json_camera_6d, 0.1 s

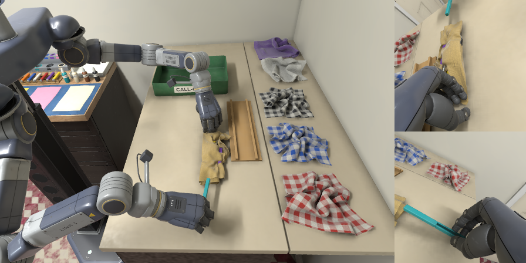R 8 211 633, 32 53 79, 94 -10 -31, 4, tips 17 38 124, 23 57 126, 3 56 126, -12 49 120, -28 51 109. L 29 -17 913, 5 66 75, -31 -71 64, 13, tips 15 -33 124, 21 -61 125, 4 -61 125, -12 -62 122, -27 -64 109. Base. Camera 641, -7 -72 -70
{"right": {"position": [0.008, 0.211, 0.633], "rotation": [0.088, -0.844, 0.529, 0.944, -0.098, -0.315], "gripper": 0.004, "thumb": [0.017, 0.038, 0.124], "index": [0.023, 0.057, 0.126], "middle": [0.003, 0.056, 0.126], "ring": [-0.012, 0.049, 0.120], "little": [-0.028, 0.051, 0.109]}, "left": {"position": [0.029, -0.017, 0.913], "rotation": [-0.950, 0.262, -0.169, -0.308, -0.706, 0.637], "gripper": 0.013, "thumb": [0.015, -0.033, 0.124], "index": [0.021, -0.061, 0.125], "middle": [0.004, -0.061, 0.125], "ring": [-0.012, -0.062, 0.122], "little": [-0.027, -0.064, 0.109]}, "base": [0.000, 0.000, 0.000]}

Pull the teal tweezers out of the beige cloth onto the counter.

{"right": {"position": [0.026, 0.219, 0.627], "rotation": [0.053, -0.849, 0.526, 0.973, -0.075, -0.218], "gripper": 0.000, "thumb": [0.018, 0.066, 0.111], "index": [0.020, 0.040, 0.119], "middle": [0.004, 0.046, 0.121], "ring": [-0.012, 0.047, 0.120], "little": [-0.028, 0.051, 0.109]}, "left": {"position": [0.029, -0.014, 0.916], "rotation": [-0.951, 0.261, -0.169, -0.307, -0.712, 0.632], "gripper": 0.015, "thumb": [0.015, -0.032, 0.124], "index": [0.021, -0.065, 0.126], "middle": [0.004, -0.061, 0.125], "ring": [-0.012, -0.062, 0.122], "little": [-0.027, -0.063, 0.109]}, "base": [0.000, 0.000, 0.000]}
